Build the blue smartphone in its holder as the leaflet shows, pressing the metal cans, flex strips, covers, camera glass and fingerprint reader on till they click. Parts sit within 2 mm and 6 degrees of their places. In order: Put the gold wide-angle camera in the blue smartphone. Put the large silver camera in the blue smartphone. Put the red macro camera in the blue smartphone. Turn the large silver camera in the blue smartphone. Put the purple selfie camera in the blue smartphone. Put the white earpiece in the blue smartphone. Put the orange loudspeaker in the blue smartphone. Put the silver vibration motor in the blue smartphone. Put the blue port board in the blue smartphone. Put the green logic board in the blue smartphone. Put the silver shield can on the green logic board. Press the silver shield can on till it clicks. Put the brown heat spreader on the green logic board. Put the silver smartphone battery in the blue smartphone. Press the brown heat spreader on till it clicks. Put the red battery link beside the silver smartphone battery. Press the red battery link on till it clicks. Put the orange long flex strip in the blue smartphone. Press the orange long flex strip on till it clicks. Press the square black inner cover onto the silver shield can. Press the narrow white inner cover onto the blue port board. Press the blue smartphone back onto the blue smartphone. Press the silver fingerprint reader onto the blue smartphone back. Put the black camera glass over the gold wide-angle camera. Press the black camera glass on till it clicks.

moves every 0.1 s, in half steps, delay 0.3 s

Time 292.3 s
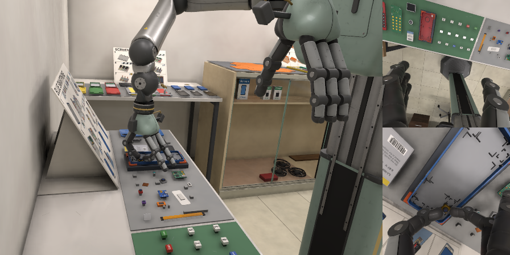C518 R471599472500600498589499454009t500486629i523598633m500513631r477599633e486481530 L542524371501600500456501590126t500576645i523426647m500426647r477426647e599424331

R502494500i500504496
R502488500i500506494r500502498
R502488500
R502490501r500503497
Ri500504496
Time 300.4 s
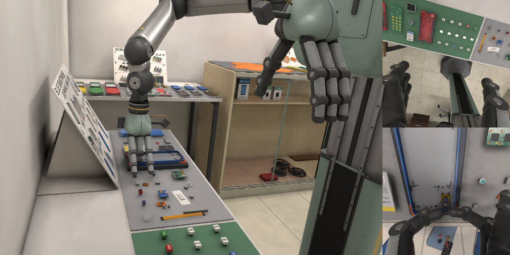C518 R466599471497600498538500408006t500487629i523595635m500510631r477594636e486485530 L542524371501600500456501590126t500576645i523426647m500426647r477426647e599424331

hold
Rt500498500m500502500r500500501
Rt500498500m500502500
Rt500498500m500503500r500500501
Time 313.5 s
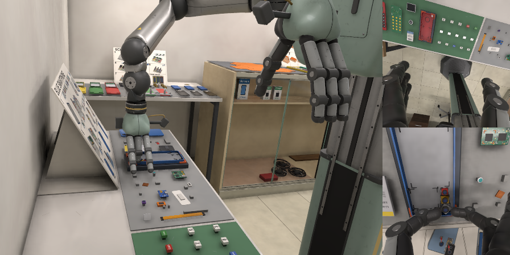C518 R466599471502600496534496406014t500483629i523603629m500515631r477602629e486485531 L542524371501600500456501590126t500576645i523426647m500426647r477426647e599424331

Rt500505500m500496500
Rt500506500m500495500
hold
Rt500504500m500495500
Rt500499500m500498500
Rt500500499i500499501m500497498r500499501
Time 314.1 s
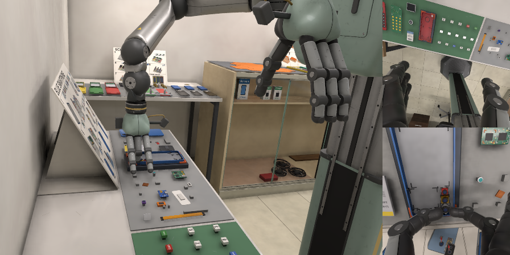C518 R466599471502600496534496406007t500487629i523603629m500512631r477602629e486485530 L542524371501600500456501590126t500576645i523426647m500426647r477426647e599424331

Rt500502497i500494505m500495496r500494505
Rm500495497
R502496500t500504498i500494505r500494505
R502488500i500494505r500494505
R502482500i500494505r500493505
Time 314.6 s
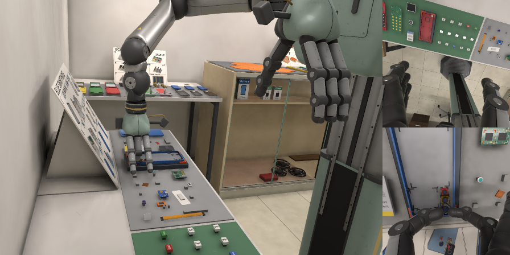C518 R466599471502600496534496406006t500486629i523600631m500510630r477600632e486485530 L542524371501600500456501590126t500576645i523426647m500426647r477426647e599424331

R502484500i500493505r500493505
R502490501i500496503r500496503
Ri500499501m500494497r500496502
Ri500499501r500498501
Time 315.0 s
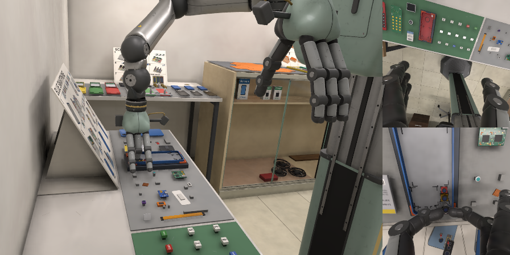C518 R466597471502600496534496406006t500487629i523594637m500511631r477592638e486484531 L542524371501600500456501590126t500576645i523426647m500426647r477426647e599424331

R502498500i500500499r500499500
Rr500497501
R502494500500498500500
R502486500500492502500r500495503
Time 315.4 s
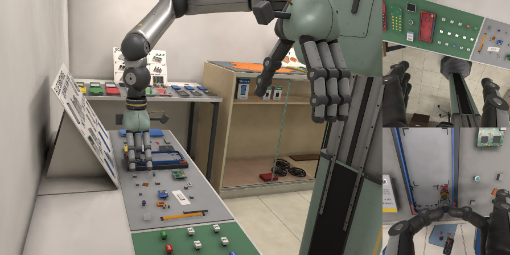C518 R466597471502600496534496406006t500487629i523591639m500511631r477588640e486484531 L542524371501600500456501590126t500576645i523426647m500426647r477426647e599424331

R502484500500480502500
R502488501500466502500
R502494500500454502500
R502496500500446502500
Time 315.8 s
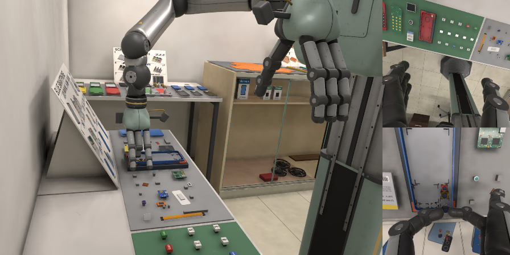C518 R466595471501600496538496408006t500487629i523587642m500511631r477584642e486483531 L542524371501600500456501590126t500576645i523426647m500426647r477426647e599424331

R502498500500444502500
R502500501500448502500e494486485
R502502500500458502500
R502504500500466502500
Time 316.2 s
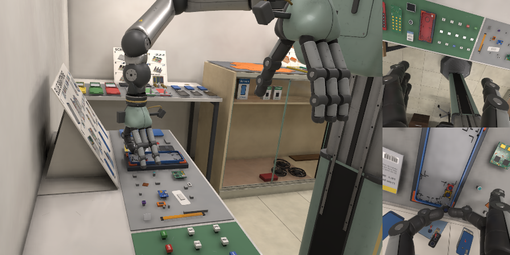C518 R466594471501600497564497423006t500487629i523586642m500511631r477583643e486481530 L542524371501600500456501590126t500576645i523426647m500426647r477426647e599424331

R502506500499476502500
R502510501
R503512503500498500500
hold
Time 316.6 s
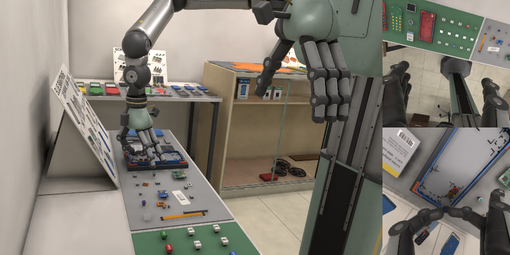C518 R466595470501600498587498451006t500487629i523586642m500511631r477583643e485479528 L542524371501600500456501590126t500576645i523426647m500426647r477426647e599424331

hold
hold
R502502501494500501500
R502504501491498504500
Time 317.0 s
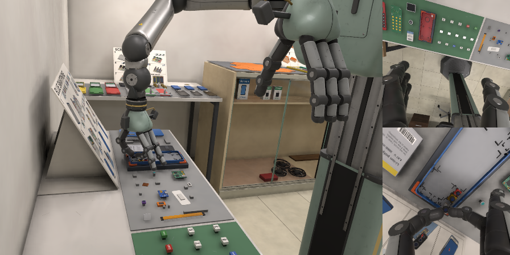C518 R466597471501600498588498453006t500487629i523586642m500511631r477583643e485480528 L542524371501600500456501590126t500576645i523426647m500426647r477426647e599424331

R505506503493498504500
R502506501494500501500
hold
hold
hold
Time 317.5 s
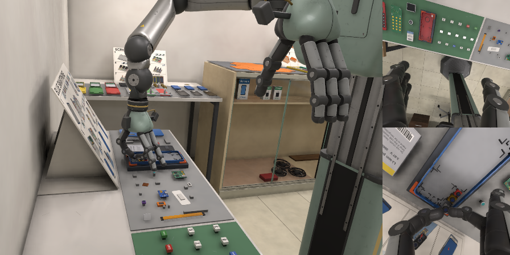C518 R466598471499600493589498454006t500487629i523586642m500511631r477583643e486481531 L542524371501600500456501590126t500576645i523426647m500426647r477426647e599424331

hold
R502498501504498499500
R502498501505496497500
hold
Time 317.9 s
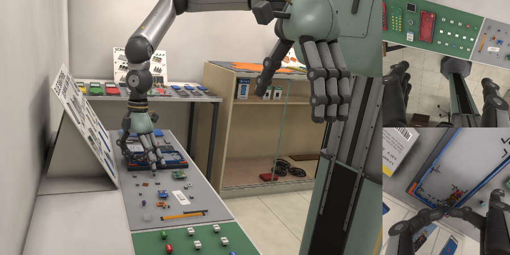C518 R466599471499600492589497454006t500487629i523586642m500511631r477583643e486481532 L542524371501600500456501590126t500576645i523426647m500426647r477426647e599424331

R502498500502500500500
hold
hold
hold
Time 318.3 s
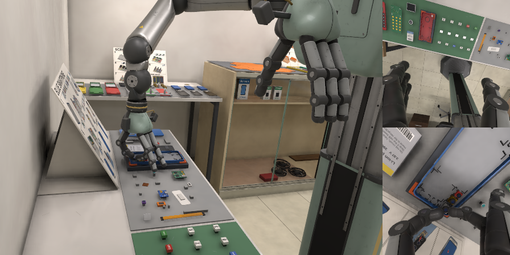C518 R466599471501600494589497455006t500487629i523586642m500511631r477583643e486481530 L542524371501600500456501590126t500576645i523426647m500426647r477426647e599424331

R502500501
hold
R502502501t500502499i500504497m500496498
Rt500501499i500501499m500498499
Rt500499500i500501500m500501500
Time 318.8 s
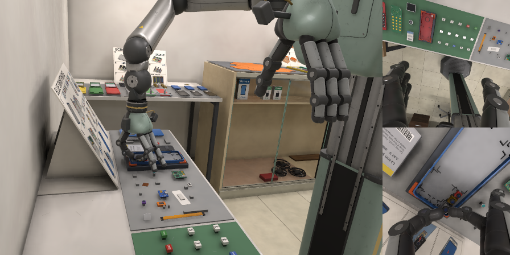C518 R466599471501600495589497455006t500487629i523586642m500511631r477583643e486481530 L542524371501600500456501590126t500576645i523426647m500426647r477426647e599424331

hold
Rt500498500m500502500
Rt500498500i500507496m500503500r500507496
Ri500510493r500513492
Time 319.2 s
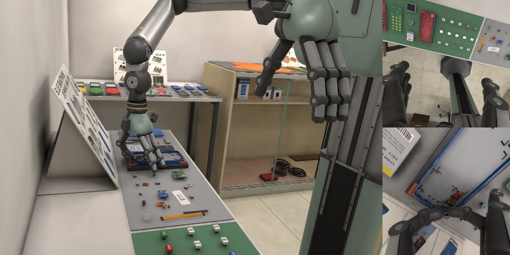C518 R466599471501600495589497455006t500486629i523585643m500511631r477583643e486481530 L542524371501600500456501590126t500576645i523426647m500426647r477426647e599424331

Ri500512491r500513491
Rr500511492
Ri500507494r500507494
Ri500504497r500506495
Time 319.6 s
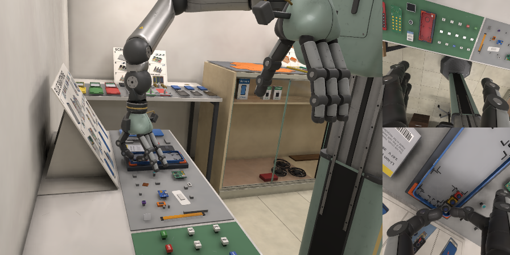C518 R466599471501600495589497455011t500485629i523592638m500513631r477591639e486481530 L542524371501600500456501590126t500576645i523426647m500426647r477426647e599424331

Ri500504497r500504496
Ri500504497r500503497
Ri500504496r500502498
R502494500
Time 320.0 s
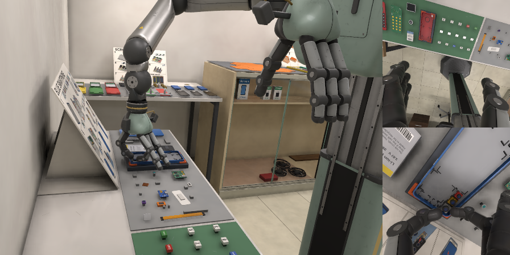C518 R466599471501600495589497455011t500485629i523598634m500514631r477600631e486481530 L542524371501600500456501590126t500576645i523426647m500426647r477426647e599424331

R502488500r500501500
R502486500
R502490501
hold
